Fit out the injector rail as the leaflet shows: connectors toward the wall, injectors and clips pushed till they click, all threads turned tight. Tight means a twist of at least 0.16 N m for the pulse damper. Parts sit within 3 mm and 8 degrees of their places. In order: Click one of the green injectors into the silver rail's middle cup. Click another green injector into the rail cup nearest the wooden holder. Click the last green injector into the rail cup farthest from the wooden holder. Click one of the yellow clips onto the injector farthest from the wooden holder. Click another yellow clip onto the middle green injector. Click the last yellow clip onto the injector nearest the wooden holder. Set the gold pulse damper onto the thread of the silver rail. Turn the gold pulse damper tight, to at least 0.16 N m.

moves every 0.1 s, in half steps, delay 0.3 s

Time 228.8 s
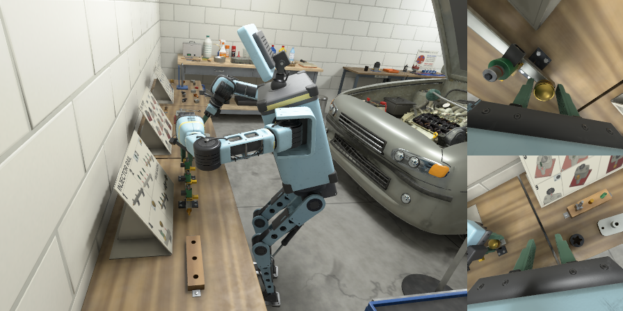C526 R467629597450587503506500600040e495594672 L457661550500600501427500568045e486609478

L500500500500458500500
hold
hold
L500500500500502500460
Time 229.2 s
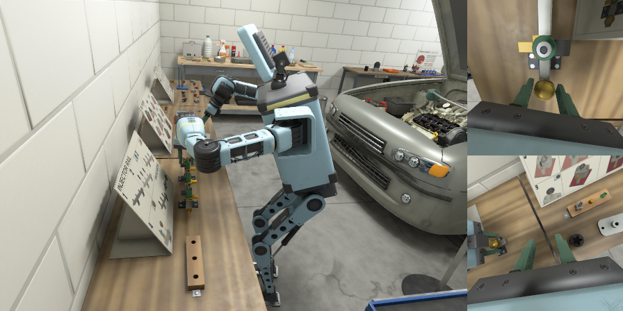C526 R467630598450587503506500600040e495594672 L457661550500600501400500503045e486612478

L500500500500502500460
L500500500500500500462
hold
hold
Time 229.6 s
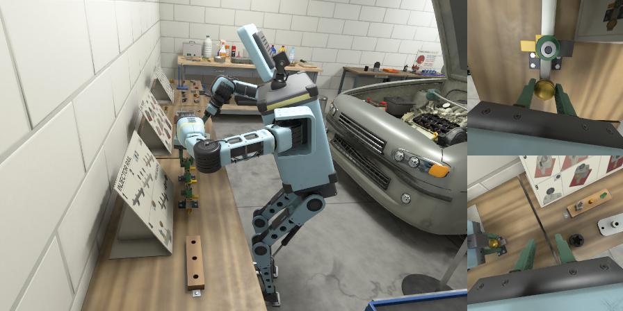C526 R467629598450587503506500600040e495594672 L458661550500600501400500502035e486612478

L498500501500532500500e497490499
L498500501500580500500
L498500501501610502500
L497500499501620502500
L497500499501620502500
